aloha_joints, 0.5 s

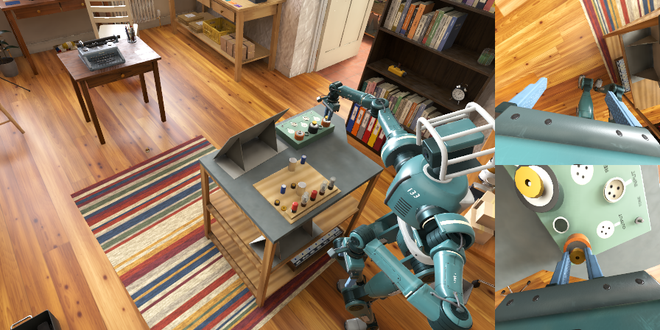R joints 13 92 -29 40 -76 82 105, 237 -783 110, 1 0 -100, 39 -92 0, 27. L joints 111 67 -101 123 -78 93 -124, 366 271 208, 0 0 -100, 0 -100 0, 110. Torso joints 356. Base. Camera 769 847 1282, -3 -71 -70, -100 -1 5
[1.943, 1.165, -1.766, 2.147, -1.369, 1.621, -2.170, 1.00, 0.229, 1.608, -0.500, 0.702, -1.332, 1.425, 1.840, 0.24, 0.356, 0.000, 0.000, 0.000]

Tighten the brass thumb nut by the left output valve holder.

[1.943, 1.164, -1.766, 2.146, -1.368, 1.622, -2.171, 1.00, 0.207, 1.611, -0.487, 0.706, -1.325, 1.421, 2.697, 0.34, 0.356, 0.000, 0.000, 0.000]
